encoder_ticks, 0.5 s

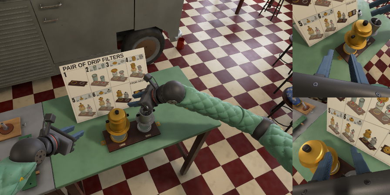R joints 56 16 -58 111 -136 71 22, 734 210 220, 44 64 -63, 82 -57 0, 40. L joints 56 99 -62 130 -79 31 -15, 611 449 249, 60 -51 -62, -65 -76 -1, 33. Torso joints 680. Base. Camera 179 324 945, 60 -19 -78, -23 -97 5
2685,2228,1385,3315,499,2855,2298,40,2682,3170,1340,3523,1151,2399,1873,33,680,0,0,2048

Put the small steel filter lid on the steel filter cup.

2644,2295,1406,3267,479,2783,2267,40,2682,3171,1339,3523,1153,2399,1871,33,680,0,0,2048
